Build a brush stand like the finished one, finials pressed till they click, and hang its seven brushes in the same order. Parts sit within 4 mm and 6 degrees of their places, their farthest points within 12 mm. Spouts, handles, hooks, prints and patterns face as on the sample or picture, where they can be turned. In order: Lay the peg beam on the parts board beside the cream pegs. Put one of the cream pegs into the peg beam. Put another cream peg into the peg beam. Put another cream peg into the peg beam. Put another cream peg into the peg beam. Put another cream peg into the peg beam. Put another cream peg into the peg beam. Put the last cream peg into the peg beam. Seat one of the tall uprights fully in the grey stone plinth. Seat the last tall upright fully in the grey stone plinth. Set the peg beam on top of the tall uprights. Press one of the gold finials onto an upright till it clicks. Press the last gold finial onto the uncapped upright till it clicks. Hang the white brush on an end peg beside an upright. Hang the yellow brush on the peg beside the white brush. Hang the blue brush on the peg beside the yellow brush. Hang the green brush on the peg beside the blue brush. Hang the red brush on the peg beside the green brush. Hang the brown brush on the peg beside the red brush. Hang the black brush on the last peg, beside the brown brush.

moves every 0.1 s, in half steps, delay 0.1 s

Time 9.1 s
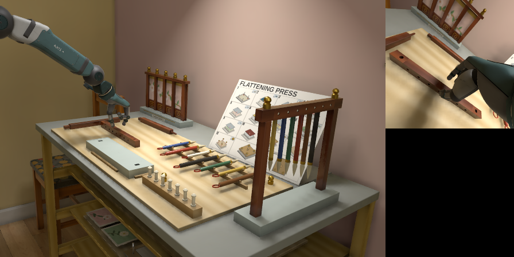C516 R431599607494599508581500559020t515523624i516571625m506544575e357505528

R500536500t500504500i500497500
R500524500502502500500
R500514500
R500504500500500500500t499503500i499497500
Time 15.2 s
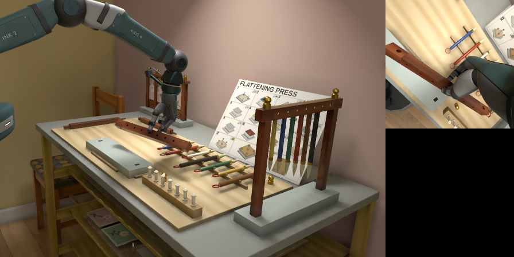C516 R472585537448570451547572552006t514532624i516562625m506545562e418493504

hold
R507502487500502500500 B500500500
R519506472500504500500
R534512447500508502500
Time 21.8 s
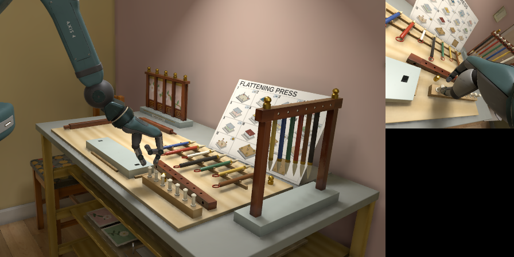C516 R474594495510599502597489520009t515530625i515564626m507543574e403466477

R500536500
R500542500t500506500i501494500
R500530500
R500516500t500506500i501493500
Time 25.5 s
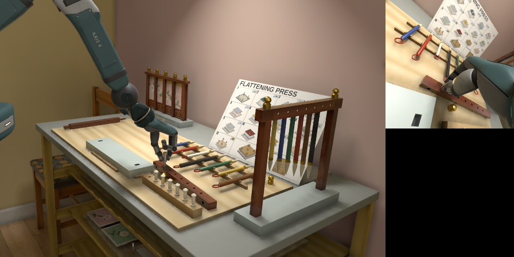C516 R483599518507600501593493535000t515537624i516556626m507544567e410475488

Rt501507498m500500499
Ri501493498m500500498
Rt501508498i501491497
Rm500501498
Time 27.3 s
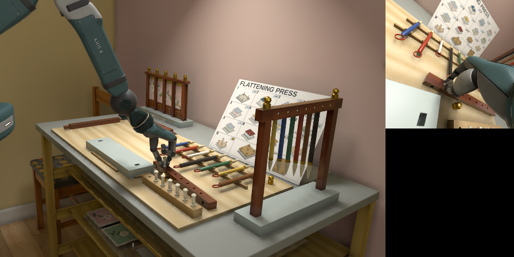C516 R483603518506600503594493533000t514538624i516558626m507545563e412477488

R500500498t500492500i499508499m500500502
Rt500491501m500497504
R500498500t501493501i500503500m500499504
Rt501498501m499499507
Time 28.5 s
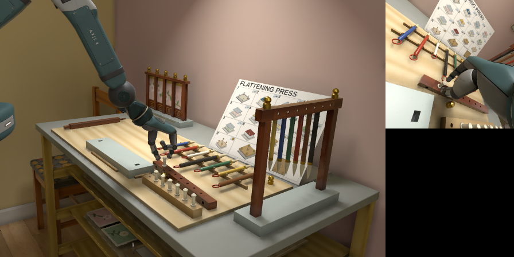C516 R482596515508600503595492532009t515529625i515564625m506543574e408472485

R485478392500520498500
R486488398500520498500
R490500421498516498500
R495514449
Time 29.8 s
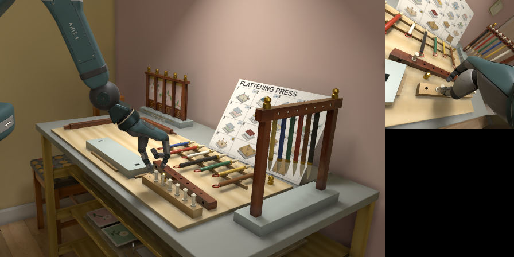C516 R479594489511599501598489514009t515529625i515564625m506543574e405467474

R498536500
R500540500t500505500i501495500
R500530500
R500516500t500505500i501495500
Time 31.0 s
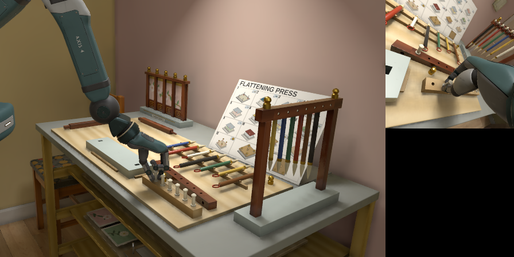C516 R479603489510599502599489513000t515537624i516556625m506543573e411472475

R500498500t501513496m500500497
R500486500m500500497
R500470500m500500497
R503446506500498500500
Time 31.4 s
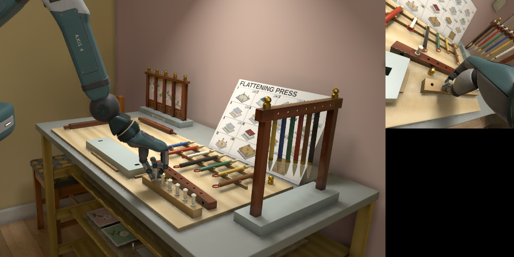C516 R479601489510599502599489513000t515537624i516556625m506544569e410472475

R508432519500494502500m500500497
R523450555498488502500
R535480586498482502500
R539504592500482502500m500500497
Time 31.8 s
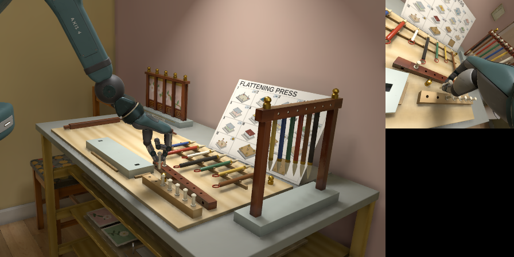C516 R482590496510600502598490519000t515537624i516556625m506544566e403466476

R532514582500486502500
R519520552500490502500
R507526527m500501499
R501524510
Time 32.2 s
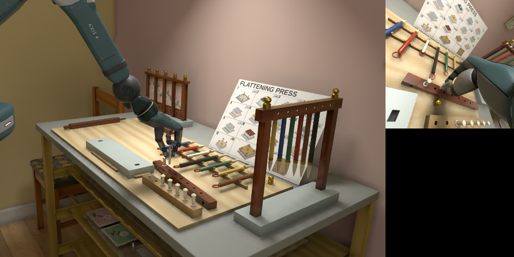C516 R488593510507600501596493529000t515537624i516556625m506544563e408471482

R500516504
hold
R500502500
hold
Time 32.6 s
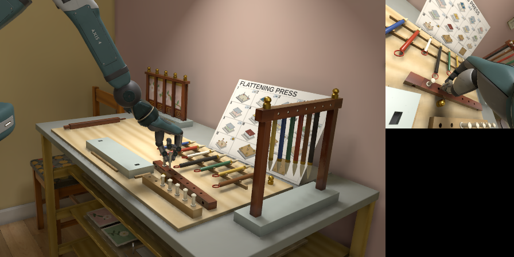C516 R488596510508600502596492529000t515537624i516556625m506545563e410473484

hold
R500506500t501512496i502489496
R500512502t501511496i502490496
R500514502t501510497
R500512500i501491497
R500512500t501509497
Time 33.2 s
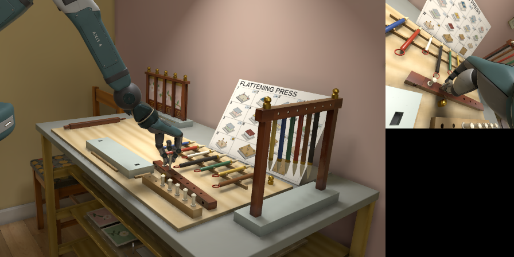C516 R488598511508600502595492529000t515538624i516556625m506545563e411474484

R500512500
hold
R498508500t501508498
hold
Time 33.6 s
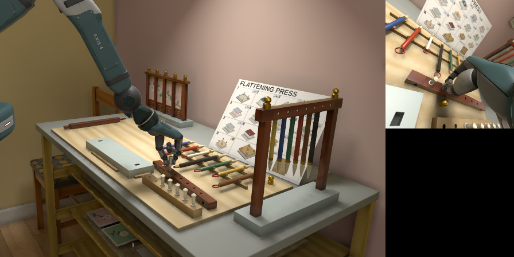C516 R488600511508600502595492529000t515538624i516556626m506545563e412475484

R498506500500500500500
hold
hold
R498514498500500498500
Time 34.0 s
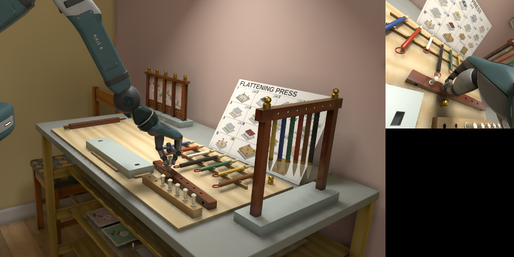C516 R488600511508600502595492529000t515538624i516556625m506545563e412475484

R498522498502502498500
R496528498
R498530498504504498500
R496530498
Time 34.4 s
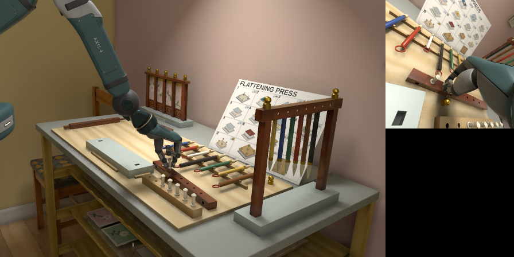C516 R487602510509600503596490528000t515538624i516556625m506545563e413477485

R496530498502502500500
R498532498502502500500
R498532498
R500532498500500502500
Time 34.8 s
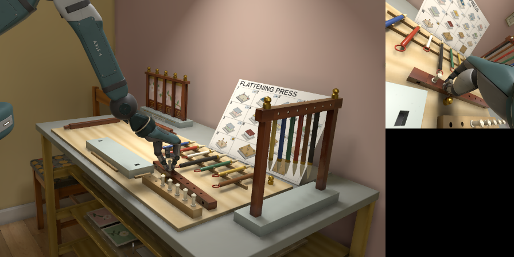C516 R487603510511599505596488525000t515539624i516557626m506545563e414478485

hold
R500532498
hold
R500530498t501505499i501492498
R500516500t500502499i500497499
R500502500500500500500t500499500i500501500
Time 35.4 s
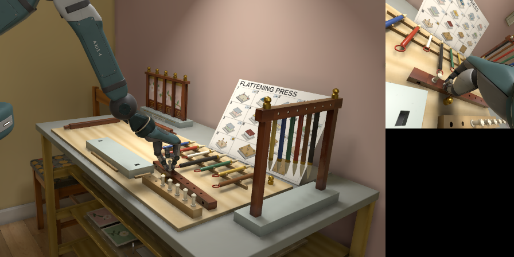C516 R487603510511599505596488525000t515540624i516558626m506545563e414478485

R500498500t501496500i500503499
R500498498500500498500t500494500i499505499
Rt500491500i499506499m500499505
Rt500493501i499504500m500499504
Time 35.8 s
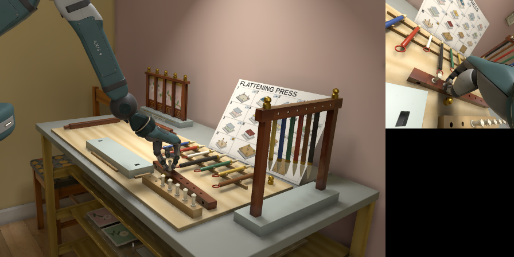C516 R487603511511599506596488525002t515536624i516561625m506545563e414477485

Ri500501500m500499508
hold
R498498500
R498486500m500500502
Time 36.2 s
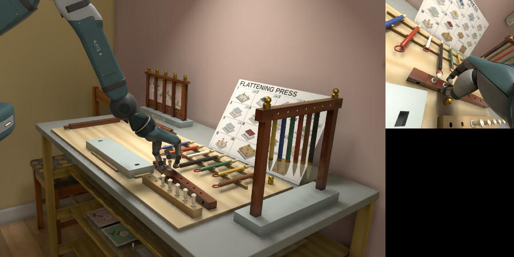C516 R487603510511599505596488525010t514529624i515565625m507543570e414477485

R500470496m500500502
R498454478500504500500m500500502
R495446453498508500500m500500502
R492454421498514502500
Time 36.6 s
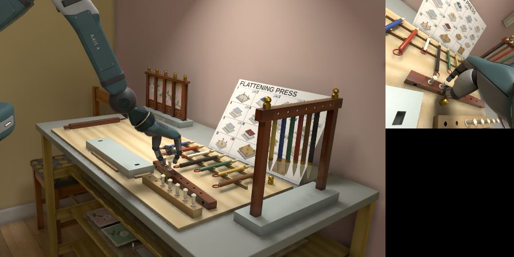C516 R487598509511599505596488524010t515529625i515565625m507543573e410473483

R488470398496518502500
R490484396496518502500
R491490409498516502500
R496506439498510502500
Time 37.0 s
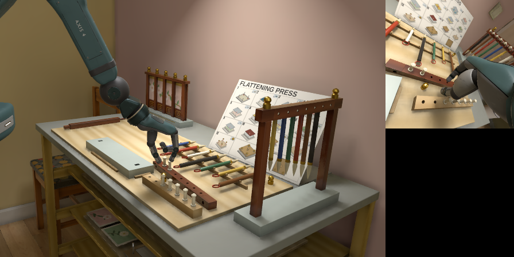C516 R485590491511599502598489514010t515529625i515565625m507543574e405467475

R497520466498506502500
R502522484
R501516492
hold
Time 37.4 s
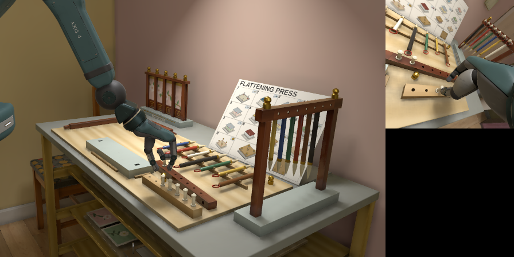C516 R484593482510599501599490509010t515529625i515565625m507543574e406468472

R500504500
R500502500
hold
hold
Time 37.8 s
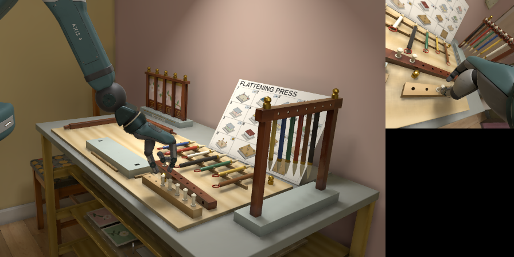C516 R484594482510599501599490509010t515529625i515565625m507543574e407468472

R500512500
R500524500
R500536500
R500538500t500506500i500496500
R498530500
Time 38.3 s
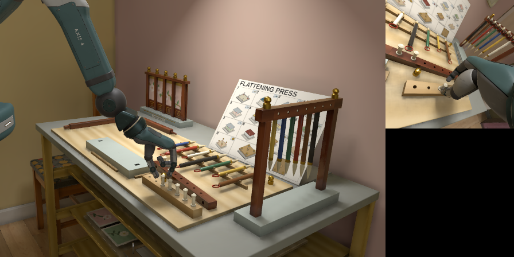C516 R484598482510599501599490509010t515529625i515565625m507543574e410471472

R498516500i500495500
R500504500t501505500i501495500
Rt500505500i500495500
Rt500505500i500495500
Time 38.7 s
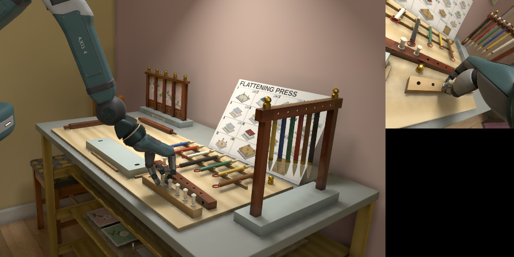C516 R484602482510599501599490509001t515535625i516559625m507543574e413474472

Rt500502499i500498499
Rt501506497i501493497m500500499
Rt501511495i502489495m500500497
Rt501513495i502488495
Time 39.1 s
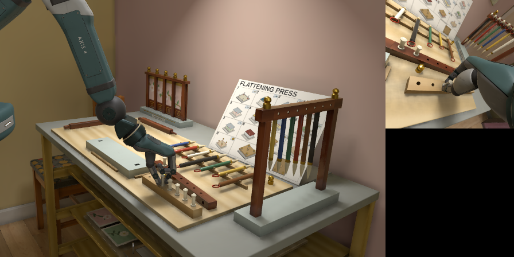C516 R484602482510599501599490509000t515537624i516557625m507543574e413474472

Ri502489496m500500497
R500498500m500500497
R500486500t502512496m500500497
R500472500m500500497
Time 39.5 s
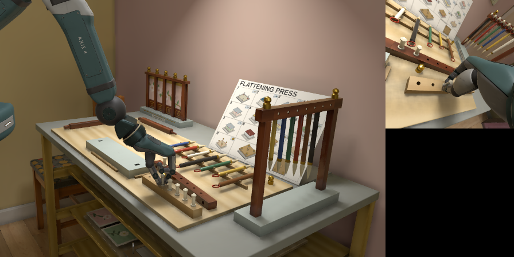C516 R484602482510599501599490509000t515538624i516556625m507543570e413474472

R501448506
R506436517500496500500m500500497
R521454550500488500500
R534484584500482502500m500500497
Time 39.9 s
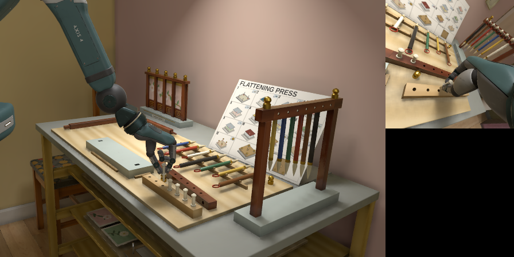C516 R485593483510599501599489510000t515538624i516556625m507543567e406468472

R537504594500482504500
R530510579500484502500
R515516552500490502500m500501498
R505524527
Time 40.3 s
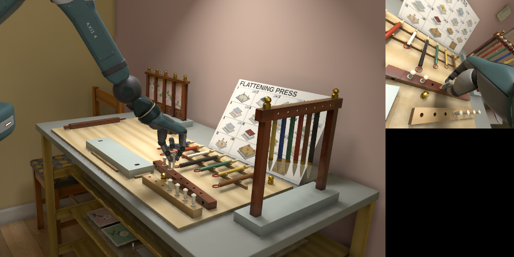C516 R491592500509600501597491521000t515538624i516556625m507543564e409471479

R501522510500498500500
R500514504
R500506502
hold
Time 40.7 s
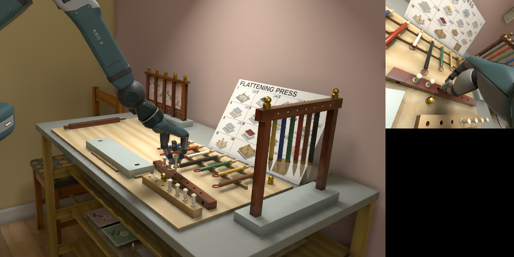C516 R492596503508600501597492524000t515538624i516556625m507545563e411474481

hold
hold
R500506500
R500512500t502510497i501490497
R500516500t502509497i501491497
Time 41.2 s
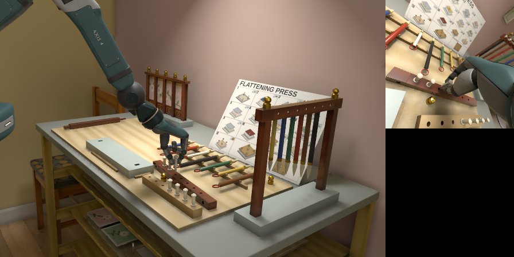C516 R492596503508600501597492524000t515538624i516556625m507545563e412474481

R500514500i501492497
R500510500
R498512498t501508498
hold
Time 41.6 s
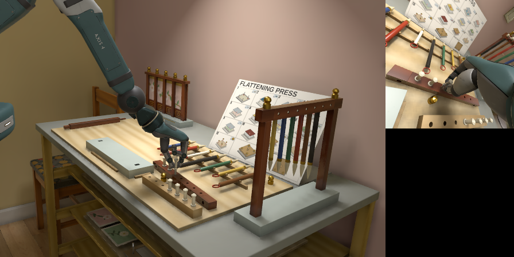C516 R492599503508600501597492524000t515538624i516557625m507544563e413476481

R500510500i501492498
R500506500i501493498
hold
Rt501507498
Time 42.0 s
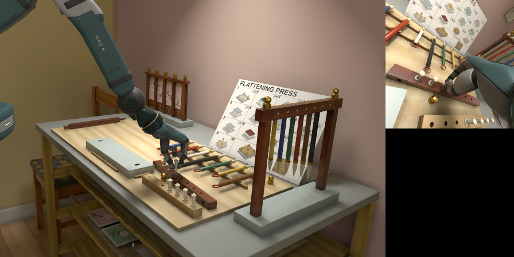C516 R492600503508600501597491524000t515538624i516557625m507544563e414476481

hold
R498506500
R496514500500500500500
R496524500500500498500
R496530500
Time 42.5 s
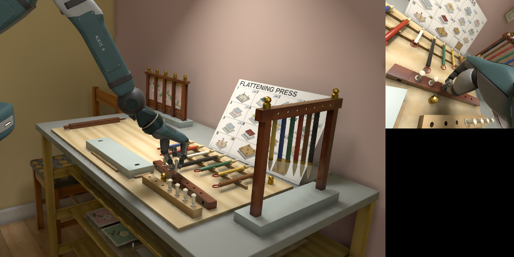C516 R492600503509600501597491524000t515538624i516557625m507544563e414476481

R496532498
R496532498500500498500
R496530498
R496532500
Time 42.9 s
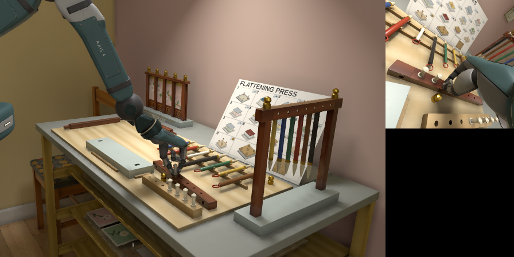C516 R492603503511599502597489524000t515539624i516558625m507544563e416479482

hold
hold
hold
R500516498t501503500i501495499
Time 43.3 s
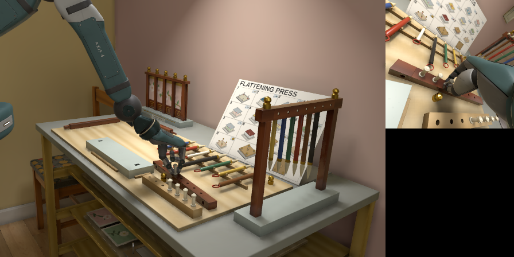C516 R491604503511599502596488524000t515540623i516559626m507544563e416479482

R500502498500500500500t500499500i500499500
R500498500t500497500i500502500
Rt500496500i500504500
Rt500493500i499505499m500500502
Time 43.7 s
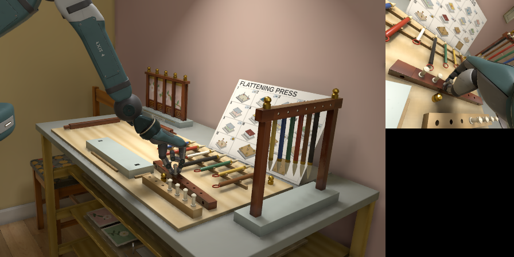C516 R491603503511599502596489524000t515538623i516561626m507544563e415478482

Rt500493501m500499507
Rm500499505
Ri500500501m500498505
R500498498t500498500i500499500m499500506
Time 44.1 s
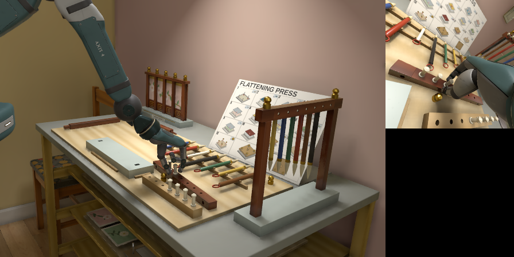C516 R491603503511599502596488524008t514531624i515565625m507543568e415478482

R500486498i500499500
R498470496t501499500
R496454478500504500500m500501502
R497446453500510500500
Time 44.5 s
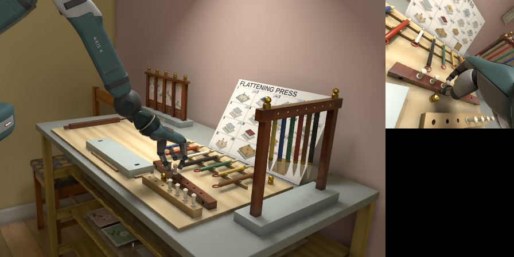C516 R491599503512599502597488523009t515530624i515564625m506543573e414476481

R496454421502518500500
R492468399502522502500
R492480397500522502500
R493490411500518502500
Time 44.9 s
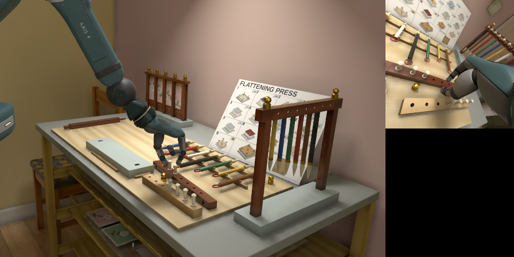C516 R490591486511599502599489511009t515530624i515564625m506544574e408469474

R496508439500512502500
R499520466498506500500
R502520484
R501514494
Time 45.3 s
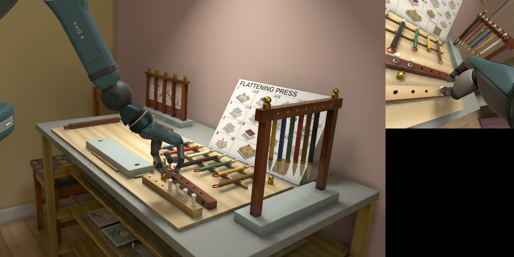C516 R489592476511599500599489503009t515530624i515564625m506544574e407469469

R500508498
hold
hold
hold
R500512498
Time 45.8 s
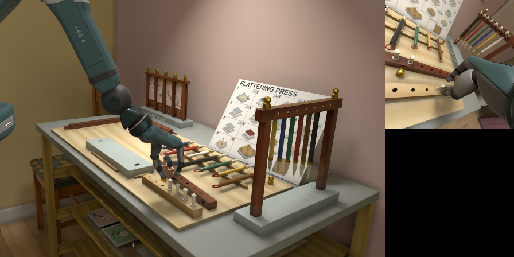C516 R489594475511599500599489504009t515530624i515564625m506544574e409470469

R500524498
R500536500
R500540500502502500500t500505500i501495500
R498532500
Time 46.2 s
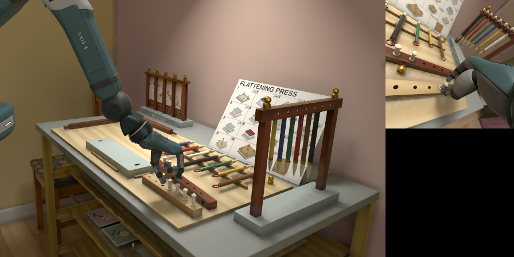C516 R489599475511599500599489503009t515530624i515564625m506544574e412472469

R498516500500500500500i501495500
R500504500t500504500i500495500
Rt500504500i500495500
Ri500495500
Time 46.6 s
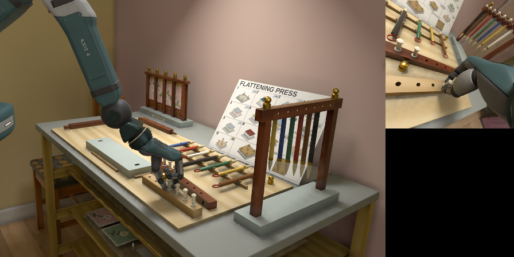C516 R489602475511599500599489503000t515535624i516558626m506544574e414475469

Rt500501500i500498500
Rt500505498i501494497m500500499
Rt501510496i502489495m500500497
Rt501513496i502487495
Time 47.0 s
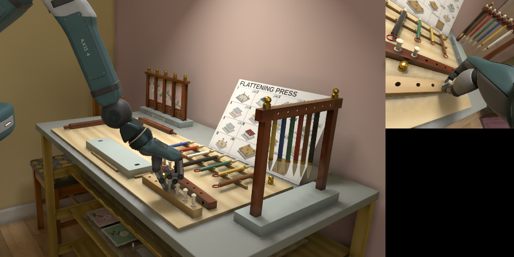C516 R489602475511599500599489503000t515536624i516556625m506544574e414475469

Rt501512496m500500497
R500498500m500500497
R500486500m500500497
R500470500m500500497
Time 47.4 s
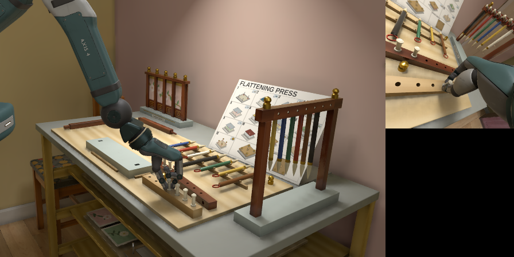C516 R489602475511599500599489503000t515537624i516555625m506544570e414475469

R502448504
R504436517502498502500m500500497
R519454550501492506500
R534486582503488510500
